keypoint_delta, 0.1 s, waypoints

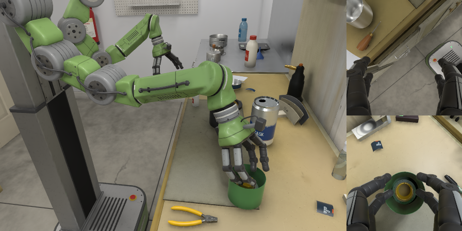R 177 437 450, 37 85 -37, -71 0 -71, 48, tips 18 -32 146, 18 32 147, -18 31 146, -18 -31 146. L -44 443 1209, 28 94 -17, -78 12 -62, 126, tips 18 74 147, 18 -74 147, -18 -74 147, -18 74 147. Base. Camera 531, -2 50 86, 100 4 0

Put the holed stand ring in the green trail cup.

R500484506511500509486500486t500489500i500511500m500512500r500488500 L500500501500500499500500499 B500500500
